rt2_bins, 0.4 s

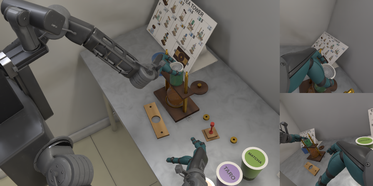R 391 -351 1003, 7 82 -57, 100 -9 0, 96, tips 15 -12 123, 21 106 124, 4 106 125, -13 107 122. L 643 -86 1042, 68 -39 -63, -49 -87 0, 35, tips 15 -12 124, 15 -79 126, 6 -45 63, -10 -42 56. Base. Camera -23 -696 2010, 38 50 -78, 73 -68 -8

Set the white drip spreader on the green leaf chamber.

0 128 128 128 128 128 128 0 128 128 128 128 128 128 128 128 128 128 128 128 128 128 120 128 128 128 202 128 128 128 128 128 128 128 128 128 128 128 128 128 128 128
